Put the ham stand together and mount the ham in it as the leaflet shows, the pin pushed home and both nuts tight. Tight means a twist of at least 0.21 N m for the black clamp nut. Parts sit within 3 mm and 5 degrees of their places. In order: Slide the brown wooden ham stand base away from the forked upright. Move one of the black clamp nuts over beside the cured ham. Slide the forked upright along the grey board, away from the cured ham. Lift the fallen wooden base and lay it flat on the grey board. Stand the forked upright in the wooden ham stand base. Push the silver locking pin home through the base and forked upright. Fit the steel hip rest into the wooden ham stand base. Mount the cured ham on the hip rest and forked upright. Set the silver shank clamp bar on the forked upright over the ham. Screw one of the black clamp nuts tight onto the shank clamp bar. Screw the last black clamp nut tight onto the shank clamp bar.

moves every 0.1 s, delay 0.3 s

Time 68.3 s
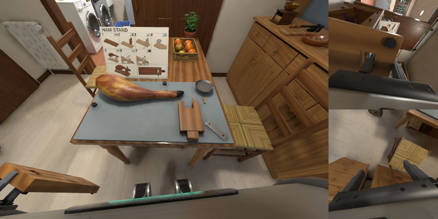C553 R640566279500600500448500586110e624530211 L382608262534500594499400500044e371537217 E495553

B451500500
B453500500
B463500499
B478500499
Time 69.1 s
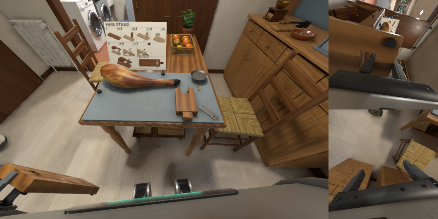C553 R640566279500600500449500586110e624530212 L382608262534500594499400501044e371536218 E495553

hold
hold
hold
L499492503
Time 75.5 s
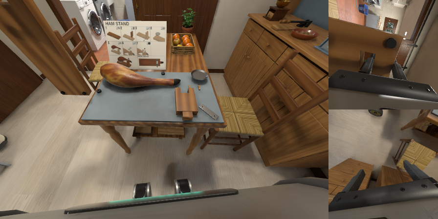C553 R640566279500600500448500586110e624530211 L381507363501500600503400500044e386483239 E495553

L511479473503504499500
L512479473504505499500
L512480474503505498500
L510482478504504499500
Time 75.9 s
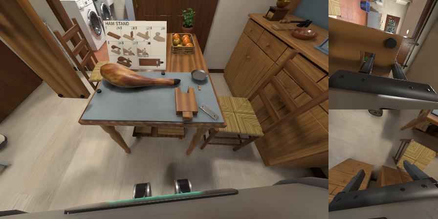C553 R640566279500600500448500586110e624530211 L385503355505502600502400502044e385484230 E495553

L507486484504503499500
L505490491
hold
hold
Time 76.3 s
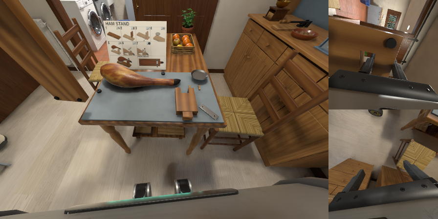C553 R640566279500600500448500586110e624530211 L389497345511502599500400502044e380492218 E495553

L501496499501501500500
hold
hold
hold
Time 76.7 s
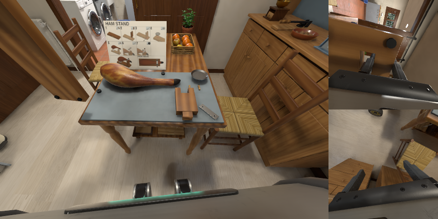C553 R640566279500600500448500586110e624530211 L390496343513500599500400500044e379494216 E495553

hold
hold
hold
hold
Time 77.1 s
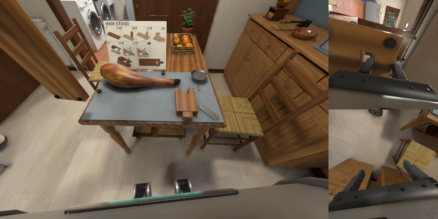C553 R640566279500600500448500586110e624530211 L390495343513499599500400499044e378497216 E495553

hold
hold
L502495498501501500500
L502493498501502500500
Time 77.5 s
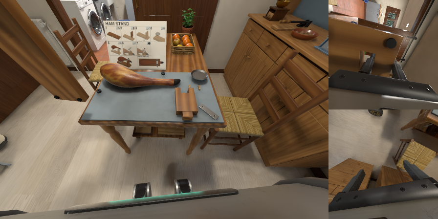C553 R640566279500600500448500586110e624530211 L390496343513500599500400500044e378497216 E495553

L502491498502504499500
L502490498503506499500e482557516
L503490499503508499500e487548516
L503490498504509499500e495524512
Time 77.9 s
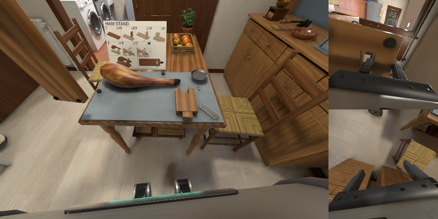C553 R640566279500600500448500586110e624530211 L390496342515502599500400502044e376502216 E495553

L504489498504509500500e498512507
L505489497502509500500e499506506
L504490496501508500500e500498503
L503488495502507499500
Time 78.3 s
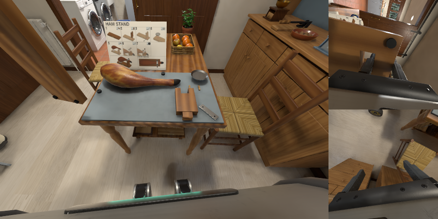C553 R640566279500600500448500586110e624530211 L391494342526501597500400501044e371519222 E495553

L503488496503505500500
L503492497502503500500
hold
hold
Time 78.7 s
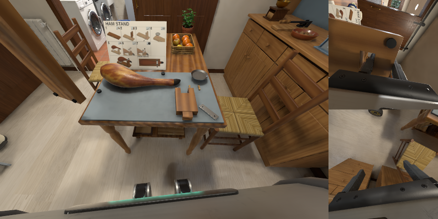C553 R640566279500600500448500586110e624530211 L392492341537500593500400500044e370520224 E495553

hold
L502496497
L501496494
L501496490
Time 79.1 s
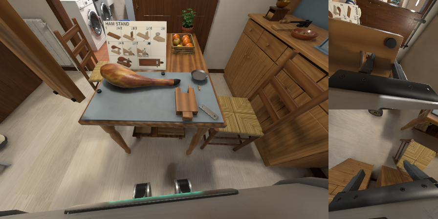C553 R640566279500600500448500586110e624530211 L392491341540500592500400500044e370519224 E495553

L501495487
L502495486
L501496486
L501496490
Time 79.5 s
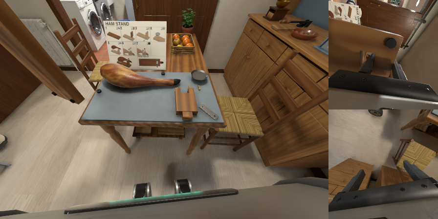C553 R640566279500600500448500586110e624530211 L392491339540501592500400500044e370522223 E495553

L501496493
hold
L501496498
hold
